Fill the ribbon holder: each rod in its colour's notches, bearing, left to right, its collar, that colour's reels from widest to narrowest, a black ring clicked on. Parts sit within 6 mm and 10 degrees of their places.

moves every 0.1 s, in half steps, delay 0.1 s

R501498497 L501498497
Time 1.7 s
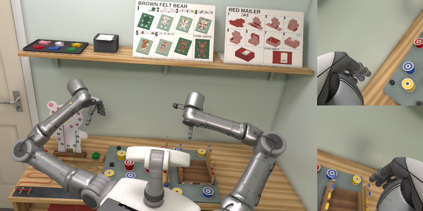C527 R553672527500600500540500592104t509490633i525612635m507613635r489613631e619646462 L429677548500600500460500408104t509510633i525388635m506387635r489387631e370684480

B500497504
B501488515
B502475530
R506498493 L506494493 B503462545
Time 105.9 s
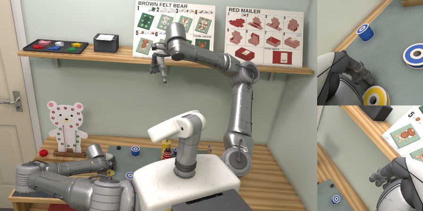C527 R505604528500600500462500593104t509490633i525612635m507613635r489613631e596592512 L448755535501600501467501406062t512488634i526410635m507411635r489457571e391682439

Lt501495500i500505500m500505500
Li500505500m500505500
Lt501496500i500504500
hold
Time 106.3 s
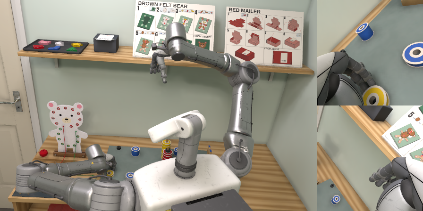C527 R505604528500600500462500593104t509490633i525612635m507613635r489613631e596592512 L448755535501600501467501406052t513486634i526418635m507418635r489457571e391682439

Lt500498500i499500500m500501500
Lt500493500i499501500m500502500r500500499
L501494497t501489499i500504499m500504499r500500497
L501470497t501487498i500505499m500505498e494476502
L507442502t501487498i500507499m500507498r500500497
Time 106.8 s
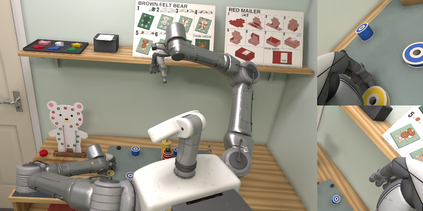C527 R505604528500600500462500593104t509490633i525612635m507613635r489613631e596592512 L448755535501600501467501406049t513484634i525419635m507419635r489457570e391682439

L528418513t501488498r500500497
L555414520t501488499r500500497
L576420531t501488499r500499497
L589430537t501488499r500499497
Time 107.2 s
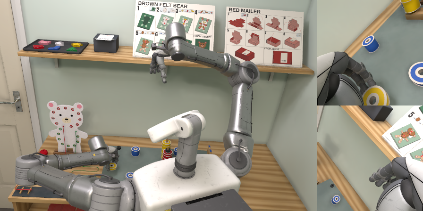C527 R505604528500600500462500593104t509490633i525612635m507613635r489613631e596592512 L453741537501600501467501406048t513484634i526420635m507420635r489457566e391674443

L592436540t501487499r500499497e550476575
L592436540t501487499r500499497e554472574
L594436539t501487499e557470571
L593436537502500499500t501487498r500499499e563472570
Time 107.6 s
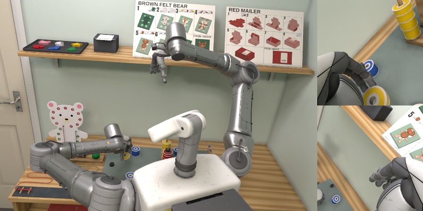C527 R505604528500600500462500593104t509490633i525612635m507613635r489613631e596592512 L471728545501600501467501405048t513484634i526420635m507420635r489455562e400669457

L593438537t501487498r500499499e566468567
L592438540t501487498e572470565
L592438540t501487498e577470563
L591438538t501487498i499506499e579470558
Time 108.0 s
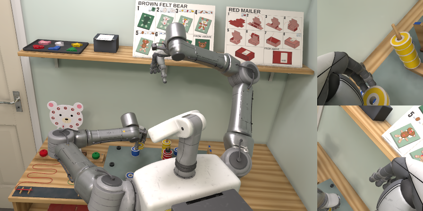C527 R505604528500600500462500593104t509490633i525612635m507613635r489613631e596592512 L490716554501600501467501405048t513484634i526420635m507420635r489454560e413662471

L593440537t501487499e585468556
L594446539e588468552
L598460540
L594476539
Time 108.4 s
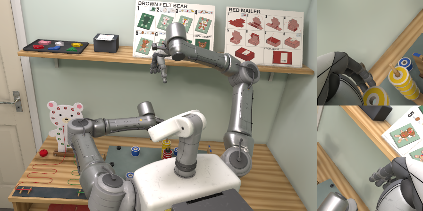C527 R506604528500600500462500593104t509490633i525612635m507613635r489613631e596592512 L510704562501600501467501406048t513484634i526420635m507420635r489454560e430655482

L576494531
L551504521
L522506509
hold
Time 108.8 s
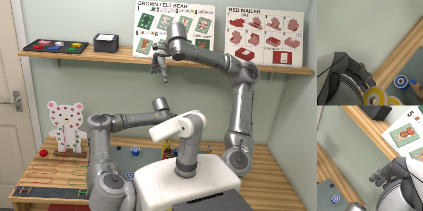C527 R506604528500600500462500593104t509490633i525612635m507613635r489613631e596592512 L526702569500600501467501405048t513484634i526420635m507420635r489454560e447654488

hold
hold
hold
hold
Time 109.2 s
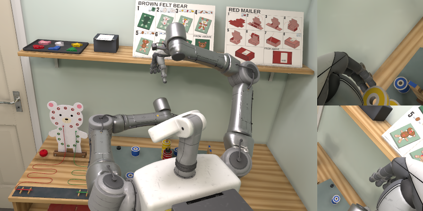C527 R505604528500600500462500593104t509490633i525612635m507613635r489613631e596592512 L526702569501600501467502405048t513484634i526420635m507420635r489454560e448654488

L499498496
hold
hold
hold
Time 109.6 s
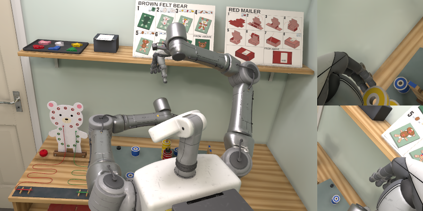C527 R506604528500600500462500593104t509490633i525612635m507613635r489613631e596592512 L527702569501600501467502406048t513484634i526420635m507420635r489454560e448654488

hold
L499508498497500499500
L498518501
L498532501
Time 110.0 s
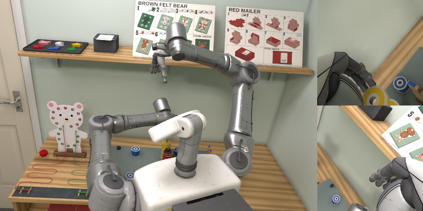C527 R506604528500600500462500593104t509490633i525612635m507613635r489613631e596592512 L526704569501600500467501405048t513484634i526420635m507420635r489454560e448655488

L499538498
L499542496e505522502
L499542496t501490499i499504500m500505500
L499540496t500497500i500501500m500502500
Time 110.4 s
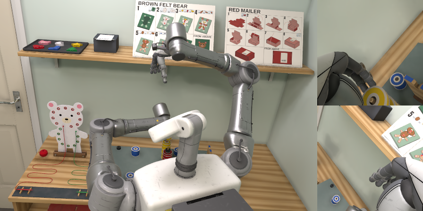C527 R506604528500600500462500593104t509490633i525612635m507613635r489613631e596592512 L526712570501600500467500405048t513484634i526420635m507420635r489454560e448659488

L499536496t500501500i500500499m500500499
L499520496i500499500m500500499
Li500499500m500499500
Lt500501500i500499500m500499500
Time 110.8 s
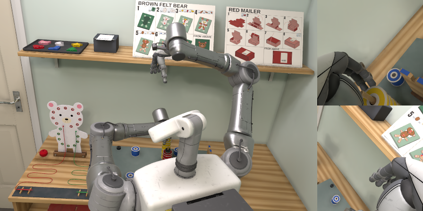C527 R506604528500600500462500593104t509490633i525612635m507613635r489613631e596592512 L526718570501600500467501405051t513486634i526418635m507419635r489454560e448663488

Lt500503500i500497500m500497500
Lt499506500i500492500m500492500r500501503
Lt499504499i500492500m500492500r500502506
Lt500501500r500503507
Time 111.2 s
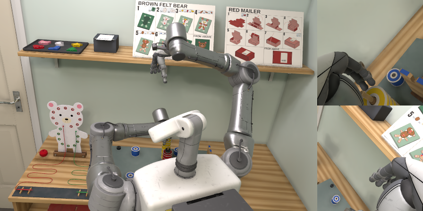C527 R506604528500600500462500593104t509490633i525612635m507613635r489613631e596592512 L526718570501600500467501405061t512490634i526413635m507413635r489455562e448663488

Lr500501506
L499484498r500500505
L499462498t500499500i500501500r500500504
L478458493t501496500i500504500m499504500
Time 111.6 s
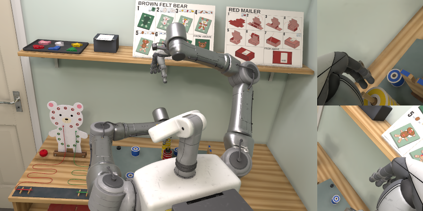C527 R506604528500600500462500593104t509490633i525612635m507613635r489613631e596592512 L527716570501600500467501405064t512490634i526410635m507410635r489456570e448663488

L445474484t501493500i500508500m499507500
L416500481t502490500i500510500m500510500
L404522478t502491500i500505500m500505500e426508473
L402536477t501497500i500505500m500505500e425518466
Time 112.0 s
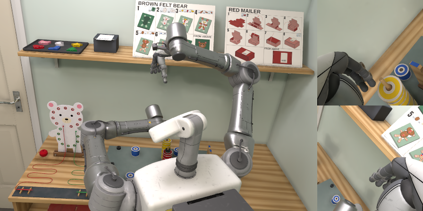C527 R506604528500600500462500593104t509490633i525612635m507613635r489613631e596592512 L515713567501600501467501405047t513481634i526419635m507418635r489457571e439661485

L402538477t500497500e429520465
L402538477i499502500m500502500r500500499
L402540477t500492499i499503500m500504500r500500497
L402538479t500499500i500500501m500500501r500499500
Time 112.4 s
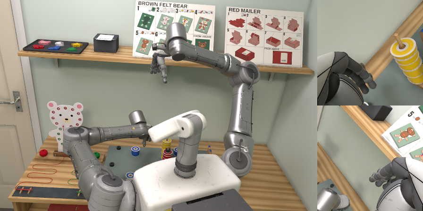C527 R506604528500600500462500593104t509490633i525612635m507613635r489613631e596592512 L495721563501600501467501406039t514477634i525422635m507421635r489457571e423664477

L402540479501500502500i500499500m500499500r500500501
L402538477m500499500
L402540477e447512451
L404538478e452508452
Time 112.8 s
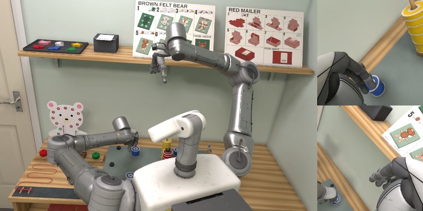C527 R505604528500600500462500593104t509490633i525612635m507613635r489613631e596592512 L474729560501600501467501406039t514476634i525422635m507422635r489457571e411669468

L404538478e457508454
L406544478e462512455
L409546481e470516460
L432548485e481518471
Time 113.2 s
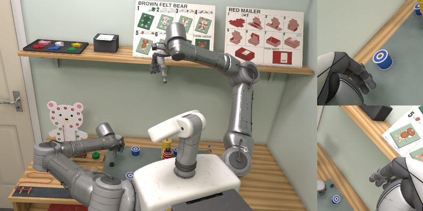C527 R505604528500600500462500593104t509490633i525612635m507613635r489613631e596592512 L455738556501600501467501406039t514476634i525422635m507422635r489457571e401671458

L465546492e495522487
L492534497e503520497
L502514499e504510500
hold
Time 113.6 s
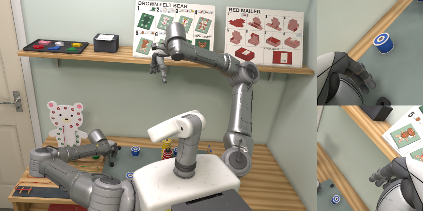C527 R505604528500600500462500593104t509490633i525612635m507613635r489613631e596592512 L447747555501600501467501406039t514476634i525422635m507422635r489457571e398675454

hold
hold
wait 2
L504498499
hold
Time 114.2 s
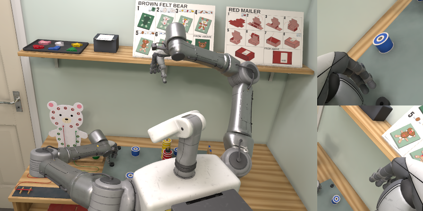C527 R505604528500600500462500593104t509490633i525612635m507613635r489613631e596592512 L448747554501600501467501405039t514476634i525422635m507422635r489457571e398675454

L502498499
hold
hold
L504516499
L504534499t500498500i500501500m500502500
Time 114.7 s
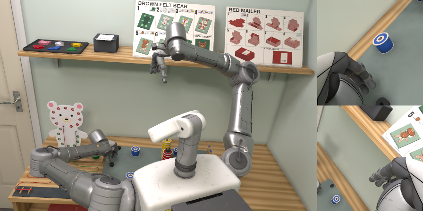C527 R505604528500600500462500593104t509490633i525612635m507613635r489613631e596592512 L448747555501600501467501406039t514476634i525422635m507422635r489457571e399675454

L503542497t501495500i500504500m500505500
L499536498t501495500i500508500m500505500
L501522497t501495500i500509500m500505500
Lt501496500i500504500m500505500
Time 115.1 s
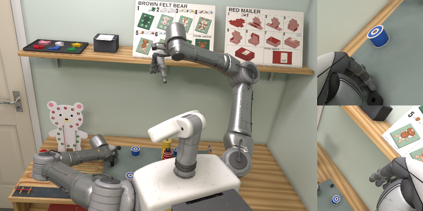C527 R505604528500600500462500593104t509490633i525612635m507613635r489613631e596592512 L448755555501600501467501406029t515472634i525428635m507427635r489457571e400680454

Lt501496500i500503500m500505500
Lt500499500i500501500m500501500
Lt501493498i500504499m500502498r500500499
Lt501488497i500506499m500504498r500500497
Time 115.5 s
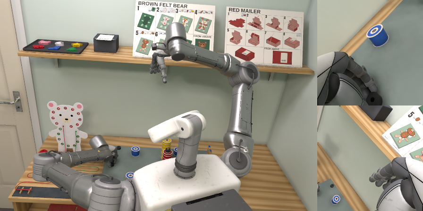C527 R505604528500600500462500593104t509490633i525612635m507613635r489613631e596592512 L448755555501600501467501406024t515470635i525431635m507431635r489457571e400681454

L502496499t501485496i499507498m500506498r500500497
L502474499t501487496r500500497
L504446499t501487497i499508498m500506498r500500497
L522420502t500492498i499506498m500504499r500500497
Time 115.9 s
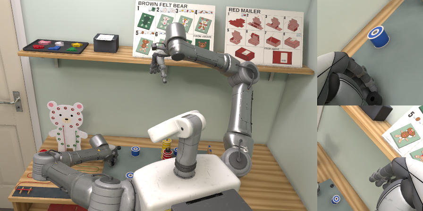C527 R505604528500600500462500593104t509490633i525612635m507613635r489613631e596592512 L448752555501600501467501405020t516468634i526432635m507432635r489457567e400680454

L545412506t500492498r500500497e505450519
L568414511t500490498r500499497
L584422513500500500500t501488497r500499497
L592428517t501490498r500499497
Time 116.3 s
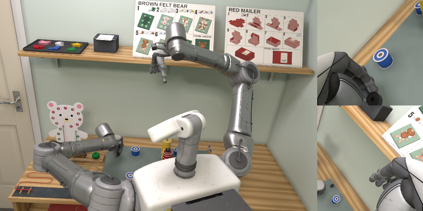C527 R505604528500600500462500593104t509490633i525612635m507613635r489613631e596592512 L458736556501600501467501405020t515468634i525432635m507432635r489456563e401671457

L594432516t500491498i499505499r500499498
L591432515t501489497i499506498
L591430515t500491498i499506499r500498499e551462549
L591430515t500491498
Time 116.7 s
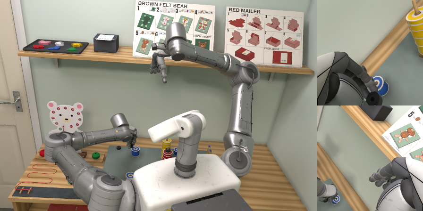C527 R505604528500600500462500593104t509490633i525612635m507613635r489613631e596592512 L477722560501600501468501405020t515468634i525432635m507432635r489455561e409666467

L592430517t500491498
L592430517t500491498
L591430515t500491498i500505499m500503499
L593434514t500492498
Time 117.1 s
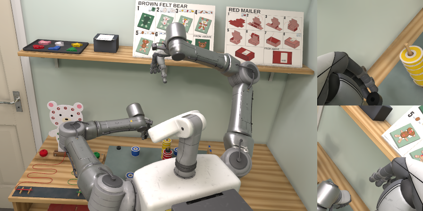C527 R506604528500600500462500593104t509490633i525612635m507613635r489613631e596592512 L496708564501600501467501405021t515469634i525432636m507432635r489453560e421657476

L596438515t500492498e579462541
L598452516t500493498i499504498m500502499e585468538
L596470517t500494498r500501501e588480535
L581490512t500493498
